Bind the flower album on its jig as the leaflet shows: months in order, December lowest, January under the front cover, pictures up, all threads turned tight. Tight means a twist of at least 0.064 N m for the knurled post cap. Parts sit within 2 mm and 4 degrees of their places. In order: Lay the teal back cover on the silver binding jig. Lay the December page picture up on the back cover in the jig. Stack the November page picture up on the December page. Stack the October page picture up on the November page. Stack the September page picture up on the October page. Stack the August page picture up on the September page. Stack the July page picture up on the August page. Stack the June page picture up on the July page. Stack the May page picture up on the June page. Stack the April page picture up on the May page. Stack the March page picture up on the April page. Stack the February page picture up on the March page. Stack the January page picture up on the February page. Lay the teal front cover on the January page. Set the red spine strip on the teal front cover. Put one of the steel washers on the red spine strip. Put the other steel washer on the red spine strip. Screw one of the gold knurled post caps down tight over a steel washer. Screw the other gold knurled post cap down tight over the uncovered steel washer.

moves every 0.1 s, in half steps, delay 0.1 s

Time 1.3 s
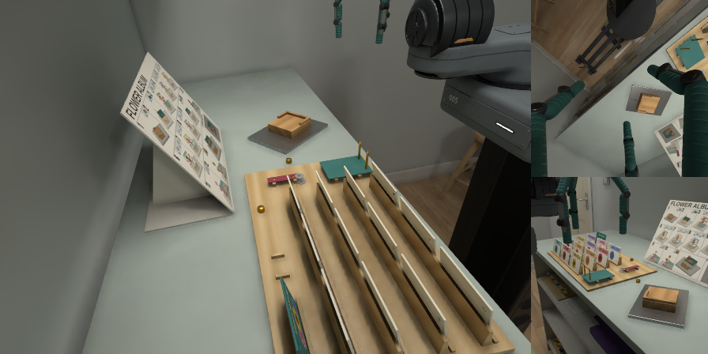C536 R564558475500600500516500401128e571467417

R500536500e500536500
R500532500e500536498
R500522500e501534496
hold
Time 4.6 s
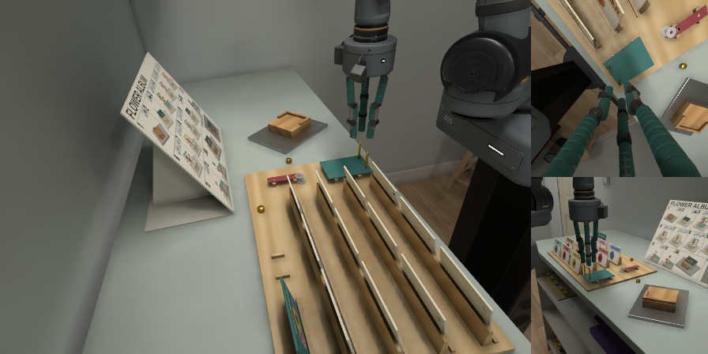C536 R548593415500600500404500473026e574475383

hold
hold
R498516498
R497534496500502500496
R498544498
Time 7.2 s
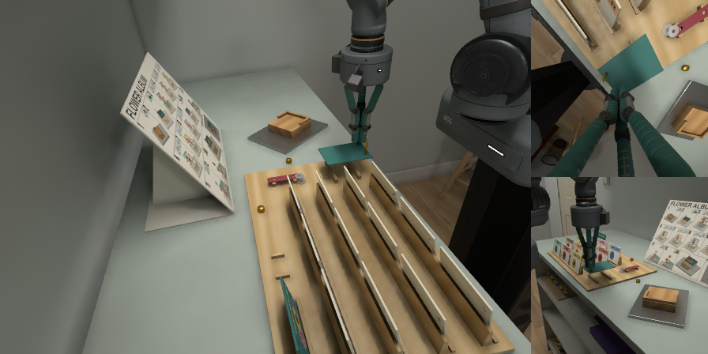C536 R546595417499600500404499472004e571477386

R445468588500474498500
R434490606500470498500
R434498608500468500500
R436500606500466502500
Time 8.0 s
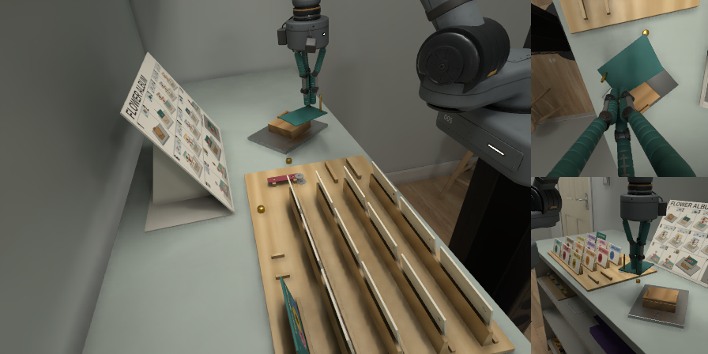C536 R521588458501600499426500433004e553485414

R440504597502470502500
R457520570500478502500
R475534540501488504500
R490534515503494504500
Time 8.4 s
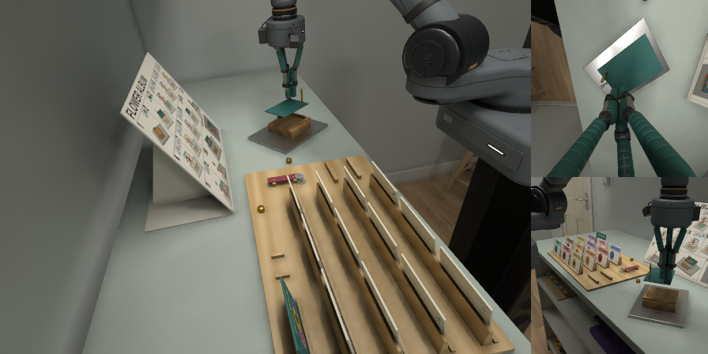C536 R511591476501600499439500421004e544493431

R497526504
R500514500
hold
R500500500
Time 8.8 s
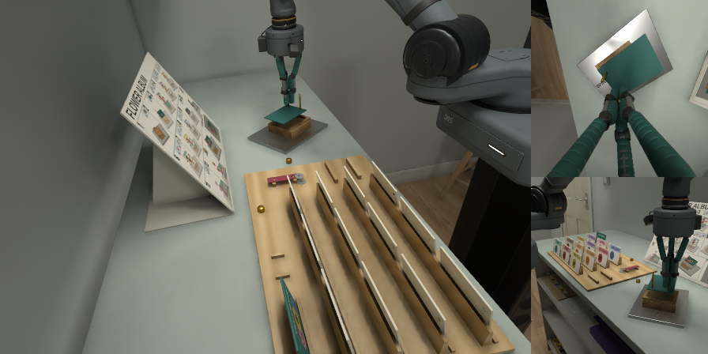C536 R510596477500600500440500420004e542496433

hold
hold
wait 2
R498510500495502495500
R496522499491502491500
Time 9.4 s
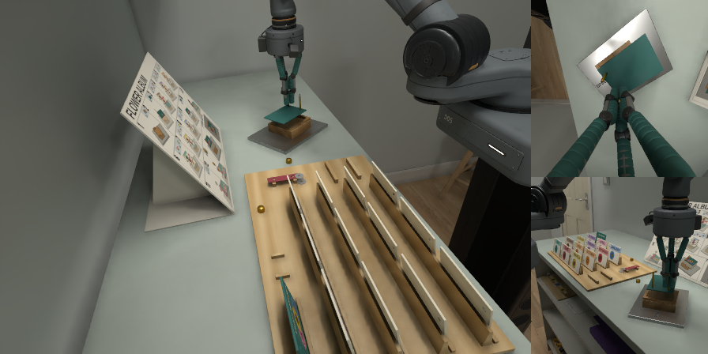C536 R510596477500600500440500420004e542497434

R496526501491502491500
R498522500493502495500
R500514500
R498510500
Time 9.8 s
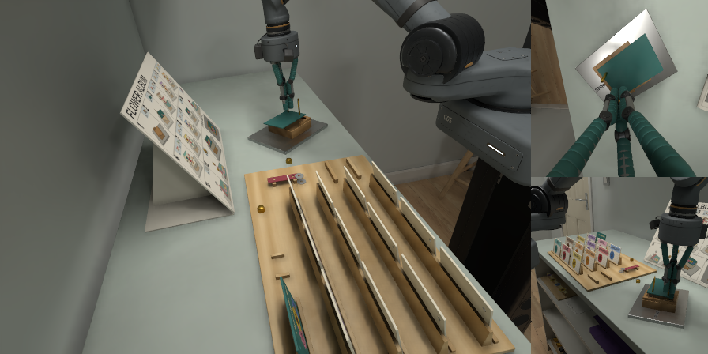C536 R509601477506600494439499421004e538501438

R498506502503500504500
R498504502505500505500
R500504500507500507500
R502504500509498509500
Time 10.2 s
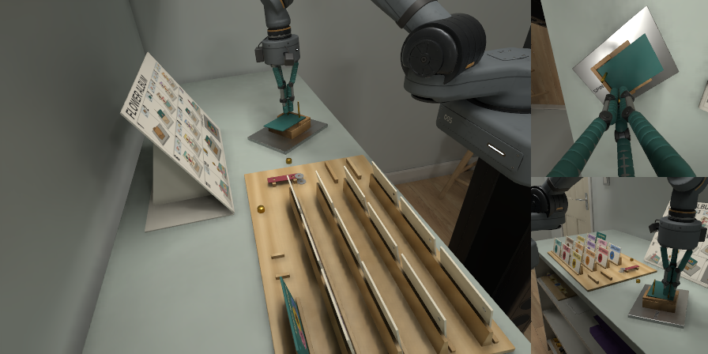C536 R509603477504600495439498421004e539501438

R502506500
R502504502502500502500
R502504502
hold
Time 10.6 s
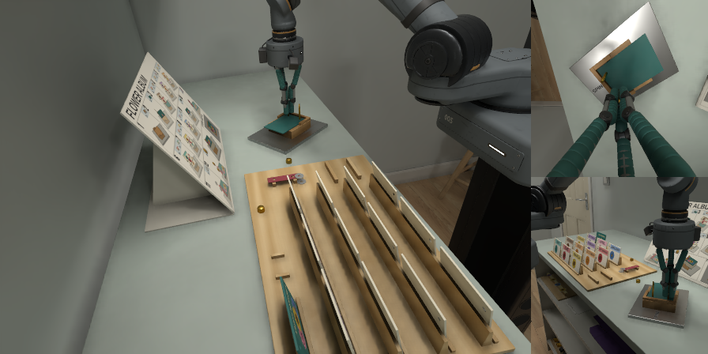C536 R510603477500600500439500420004e541500435

hold
R500502500500500500518
hold
hold
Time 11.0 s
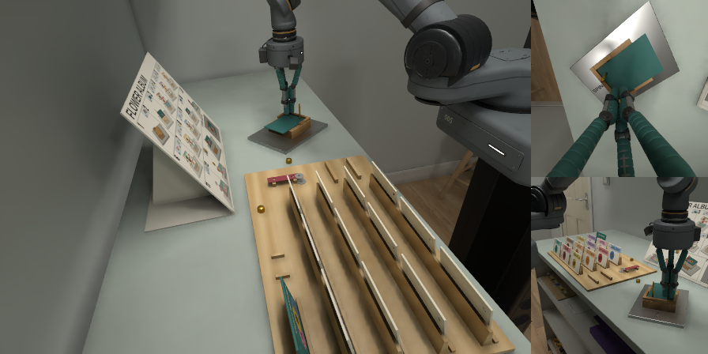C536 R510604477500600500439500420009e541500435

hold
hold
hold
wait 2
R500480500
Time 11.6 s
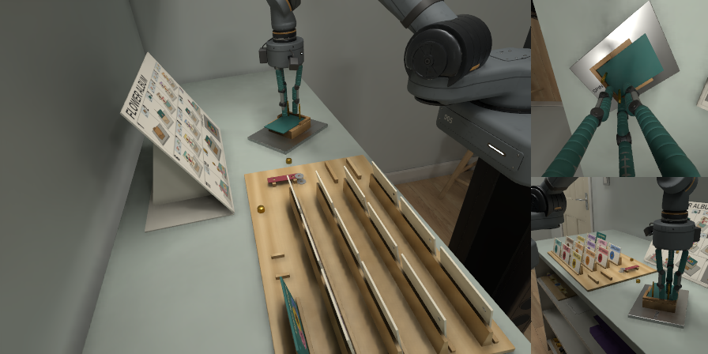C536 R510604477499600500439500420024e541500435

R501456496
R503440477500498498500
R504438453499496496500
R503458419499494494500
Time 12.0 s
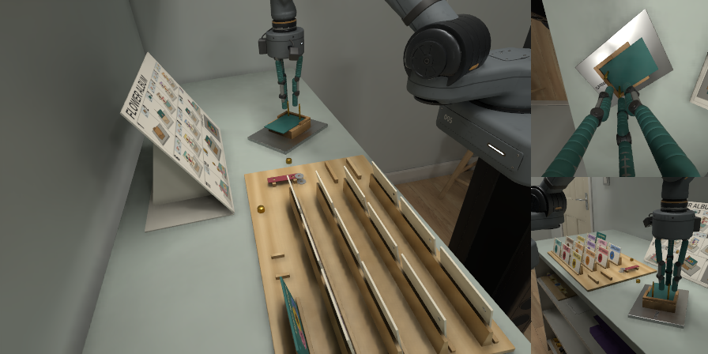C536 R510596475500600500440500420024e543495432

R507484390499492490503
R508498378501492490500
R508500378501492490500
R510498380499492490500
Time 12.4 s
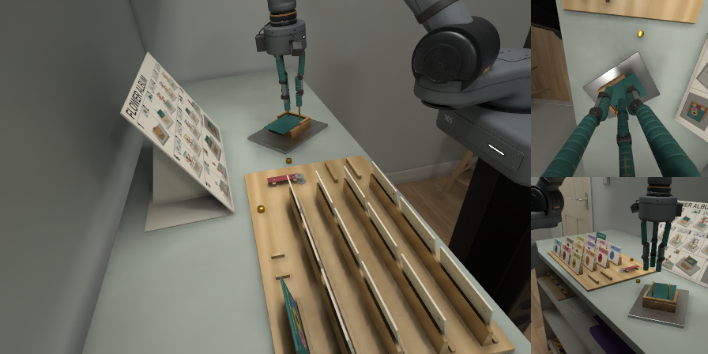C536 R511590454505600500444503417027e545488415

R510496380499492490500
R508498380499492490500
R508498380499490490500
R508498380499490490500
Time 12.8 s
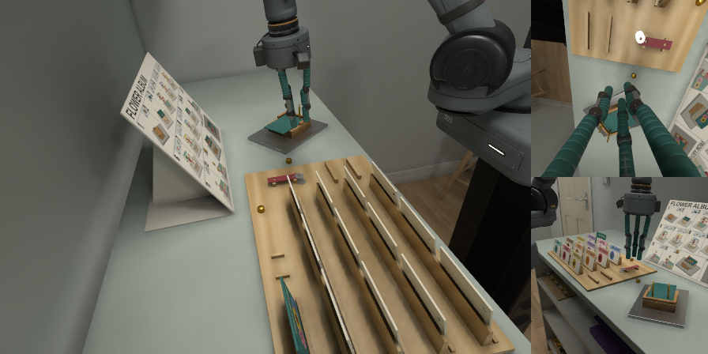C536 R513589427511599501450507414027e547485398

R508496380499492490500
R508496380499492490500
R508498380499492492503
R508498382499492492500
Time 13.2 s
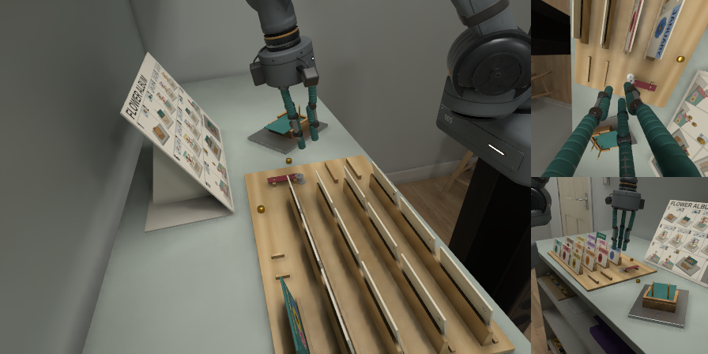C536 R514588398519598503457510410027e549483380

R507498388499492492500
R506500408499492494500
R505504431497494494500
R507512463497498496500
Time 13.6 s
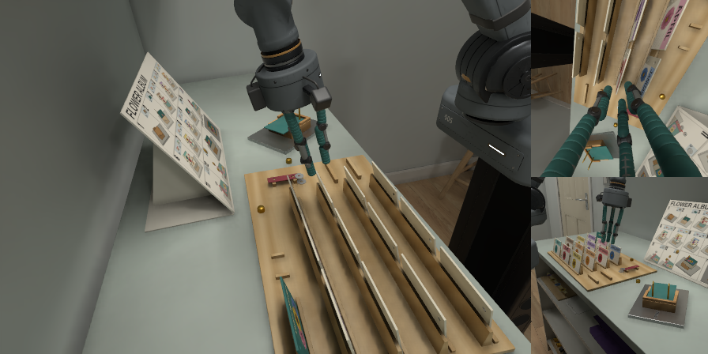C536 R515588377523597504463513408030e549484371

R505520489
hold
R502504500
R500500500
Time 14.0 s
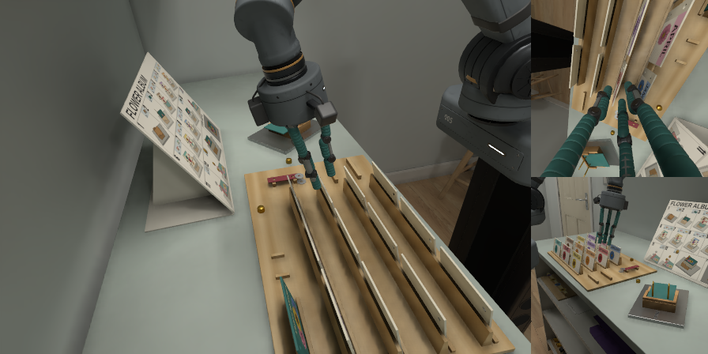C536 R516591372525597504464513408030e548486368

hold
hold
hold
R502518502498500500500
R504534501496500501490
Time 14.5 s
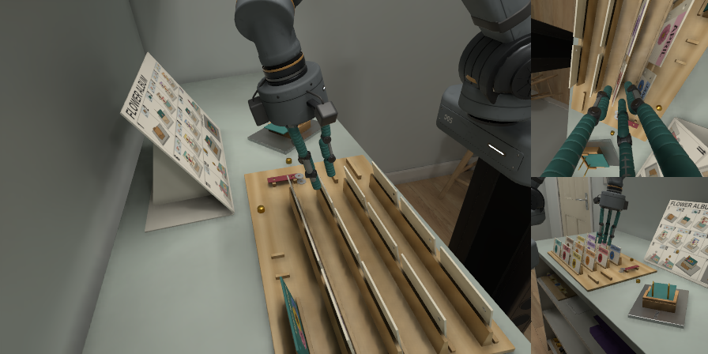C536 R516591372525597503464513408030e548486368

R508536501
R510528501498500502500
R508514499
R504502499500500502500
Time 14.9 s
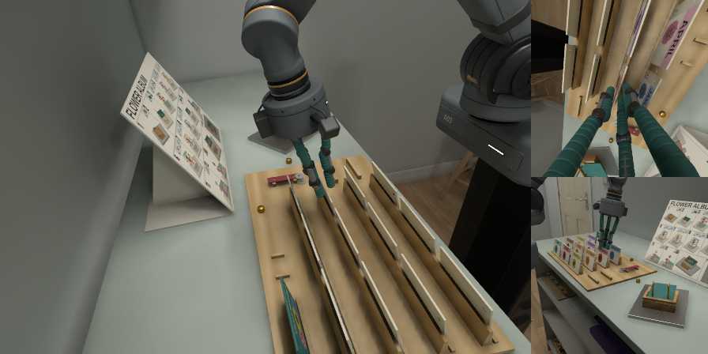C536 R518599372524597501463510408020e546487369

hold
R500500500500500500480
hold
hold
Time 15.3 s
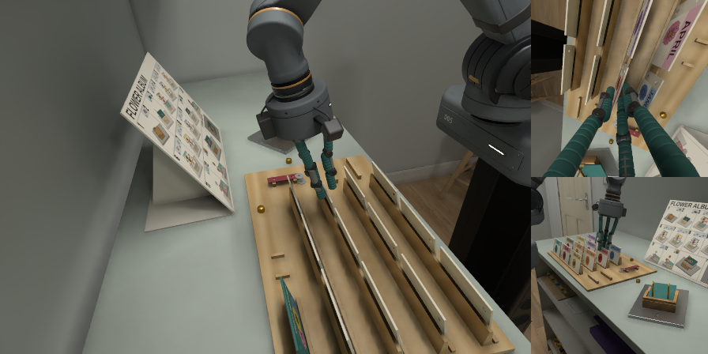C536 R518598372523597501463510408020e546487369

hold
hold
hold
hold
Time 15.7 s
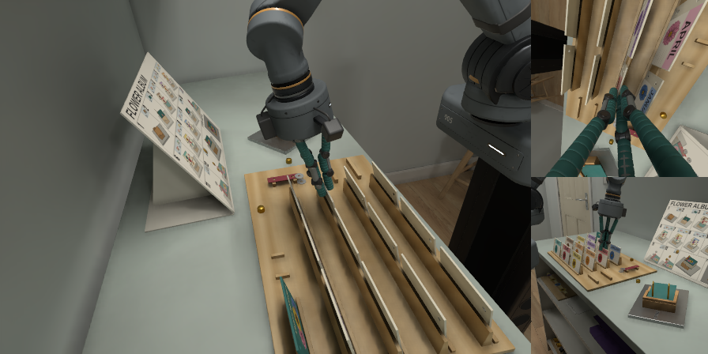C536 R518599372523597501463510408008e546487369

hold
hold
hold
R500478500
R500452500e528486496
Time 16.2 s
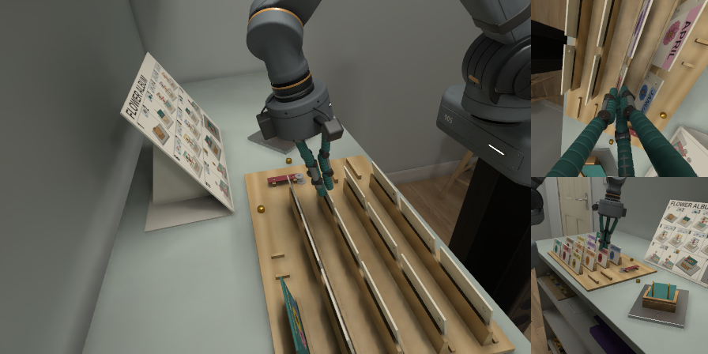C536 R518599372523597501463510408007e546487369

R500422502
R505404505500506498500
R516422528495530491500
R530456555489558481500
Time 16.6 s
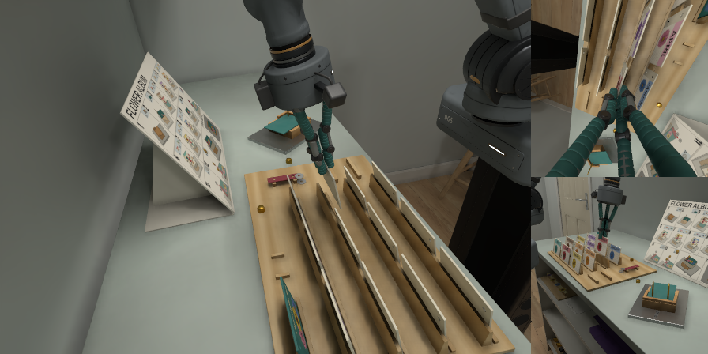C536 R519583373523597501462510408007e554482369

R536486574483578476500
R539502581482586474500
R541508583482586474500
R541508581485586476500
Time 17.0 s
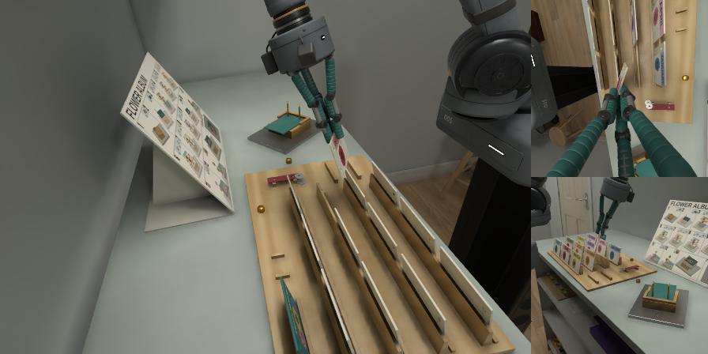C536 R527578389531591472417511445007e551482391

R539508581485586476500
R537510582485584476500
R534526576485578478500
R529546567487568482500
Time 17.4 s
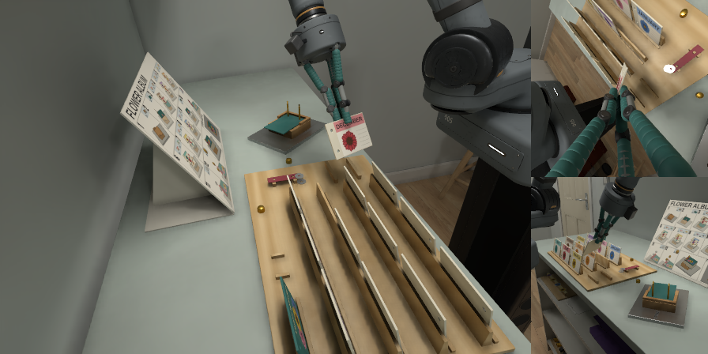C536 R536580407518581444403524503007e553485415

R518568540494540487500
R506580515501514494500e488546542
R498568500
R498544498504500501510
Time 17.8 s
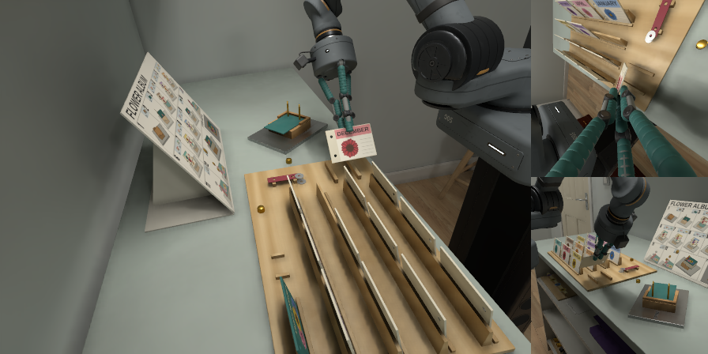C536 R539593415509576435409533526007e552493427

R500520502503500504507
hold
hold
R500502500502498500507
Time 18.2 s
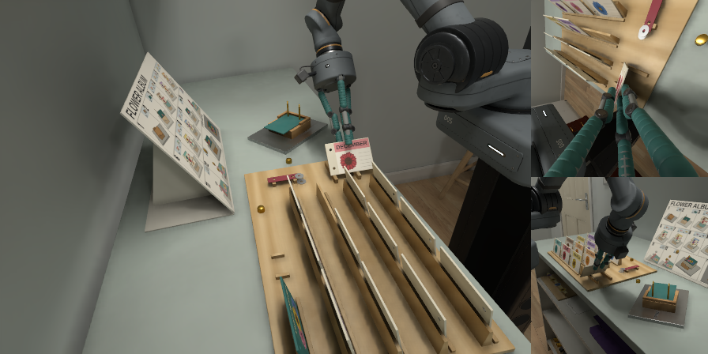C536 R539599415508576436409532527014e551496429

R500510512
R496520527500500500513
R494530531
R496536529500500500508
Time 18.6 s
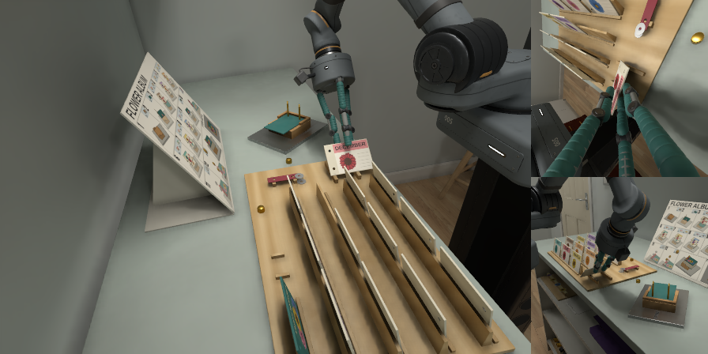C536 R539601417509577437409532526025e550498431

R496530529
R496518531500500500515
R497490525
R498466514504502499520
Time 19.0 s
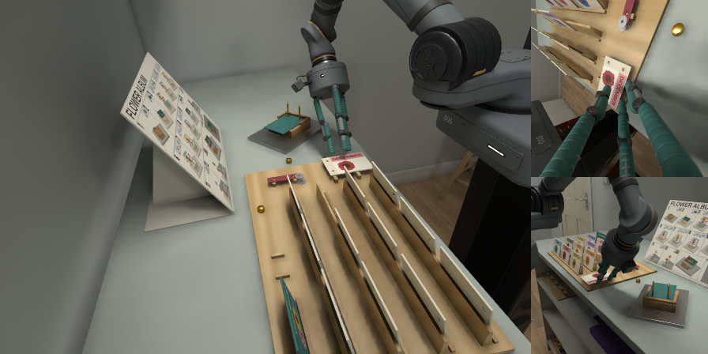C536 R538608424509576436409532526036e548504439

R500466502512508500500
R502478488520516499516
R505490477530522496500
R508500471538526495520
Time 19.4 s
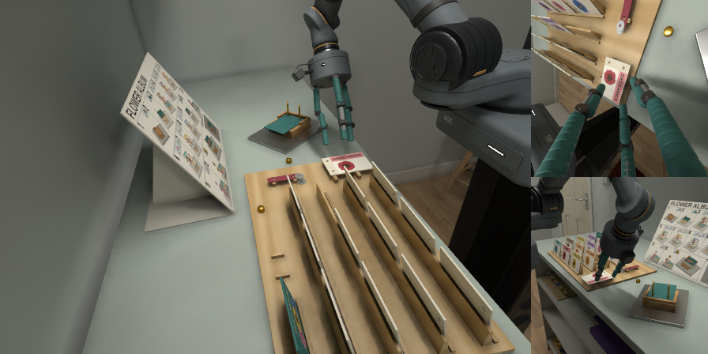C536 R538601424504583444412530537063e554494427

R510504466542530494500
R510502468544530494516
R510502470544530494500
R510502470542528494517
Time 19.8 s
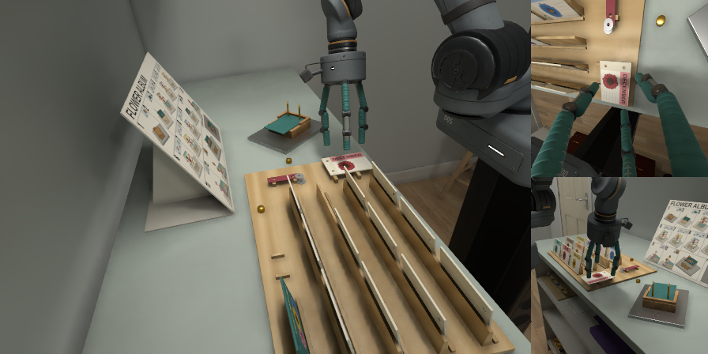C536 R540602418499595469423519560083e560486408

R508502473538526495500
R507504479534524495500
R504512487520514497500
R501518494
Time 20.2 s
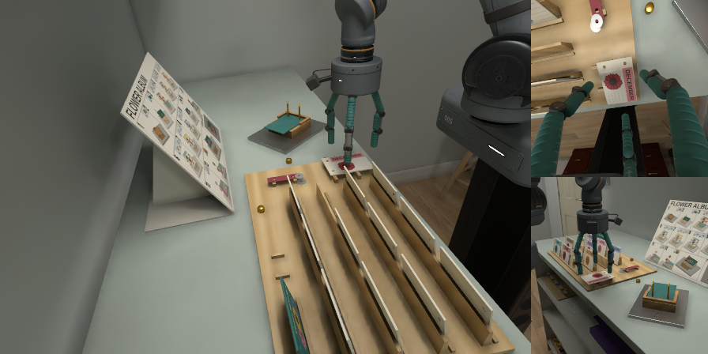C536 R542603411499600499438500579100e567481387

R500514500500500498500
hold
hold
R500500500
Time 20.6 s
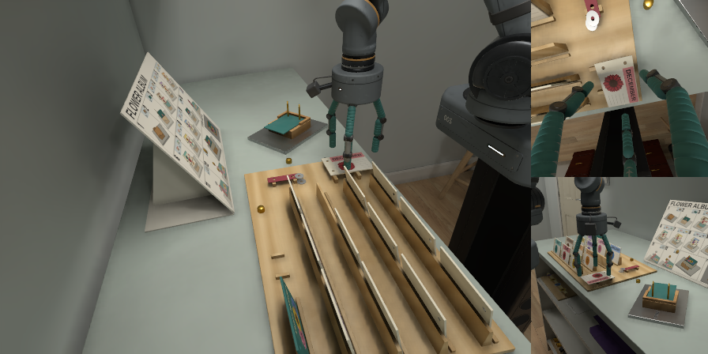C536 R542605411500600500439500579100e566482388

hold
hold
hold
hold
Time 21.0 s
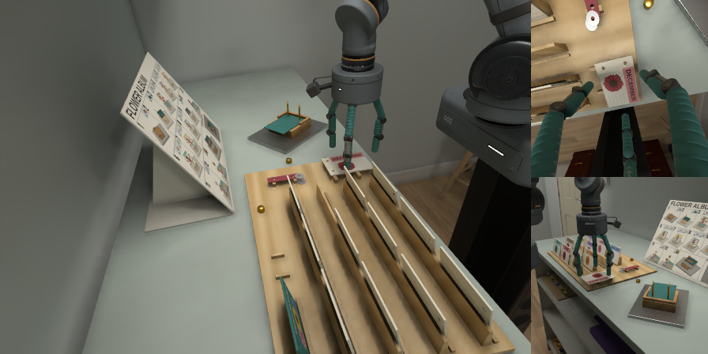C536 R542605411500600500439500579100e566482388

R498516500
R496532503502500500495
R494532501
R494524501
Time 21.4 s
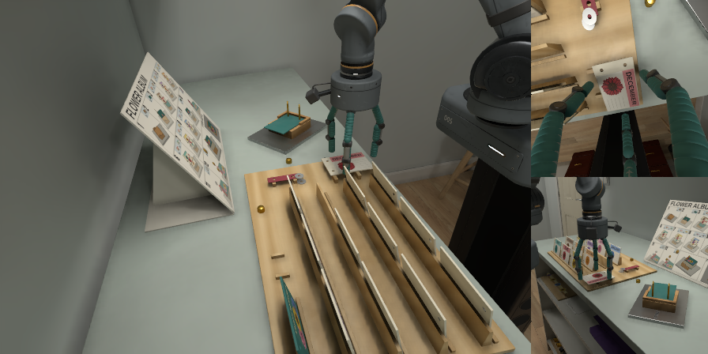C536 R541610412500600500439500579099e564483390

R496512501
hold
hold
R500500500500500500481
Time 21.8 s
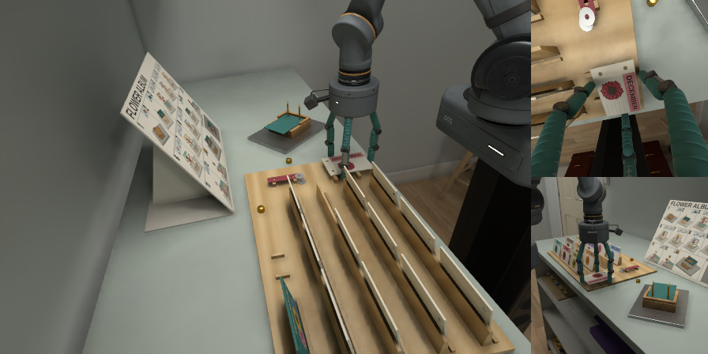C536 R541612412500600501439500579095e561485392

hold
R500500500
hold
hold
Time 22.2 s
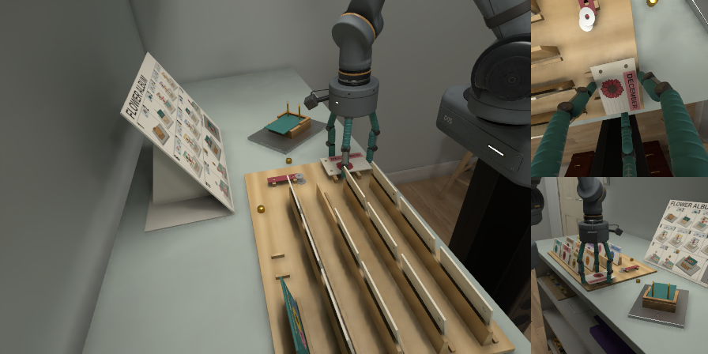C536 R541612412500600501439500579088e561485392

hold
hold
hold
R500482500
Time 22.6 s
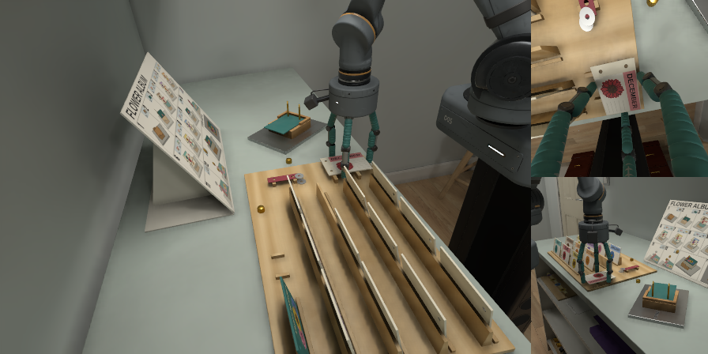C536 R541612412500600501439500579087e561485392

R500462500
R502440500
R502424500
R500416498
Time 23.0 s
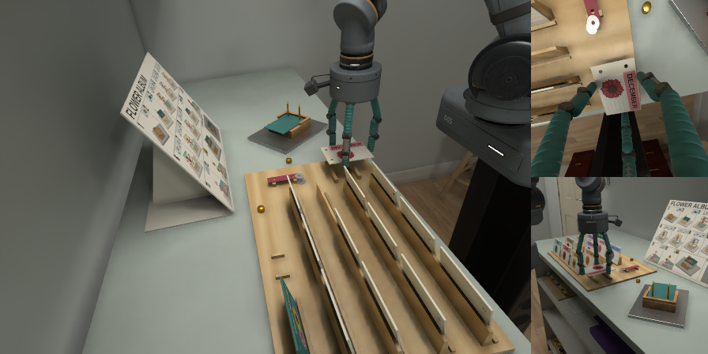C536 R541602412500600501439499579087e566481387

R500420498
R500438500
R500458502
R500480500
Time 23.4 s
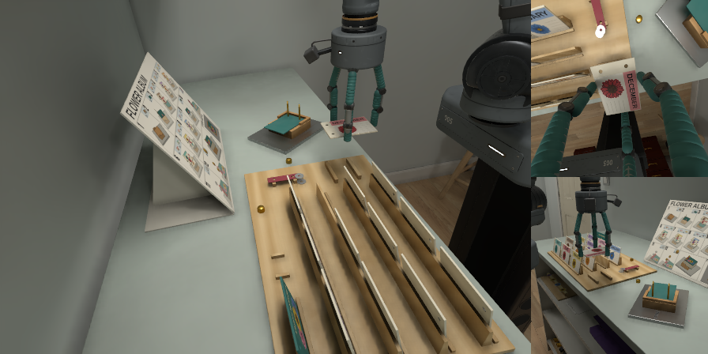C536 R541586411500600501439499579087e575476379

hold
hold
R491500511500480500500
R485500522500456500500
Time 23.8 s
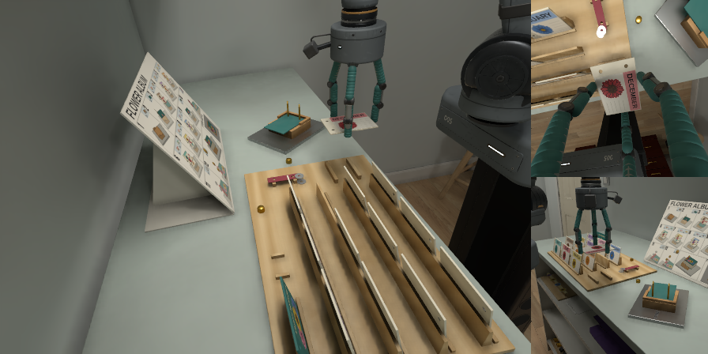C536 R541585412500600501437500578087e576476378

R478500531500438500500
R475500536500426502500
R473500540500420502500
R473500540500418500500
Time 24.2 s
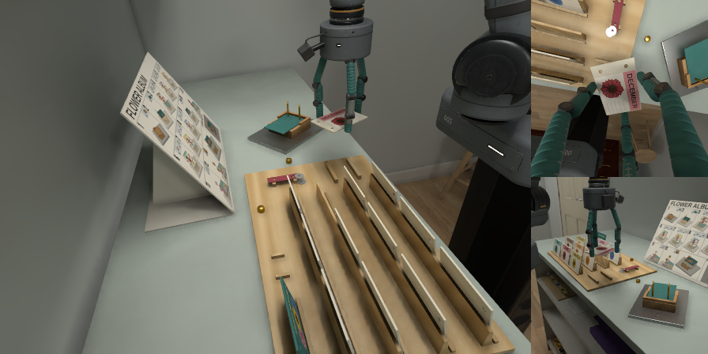C536 R535585420500600500405500531087e570477385

R473500540500416500500
R473498540500416500500
R473498540500418502500
R473500540500418502500
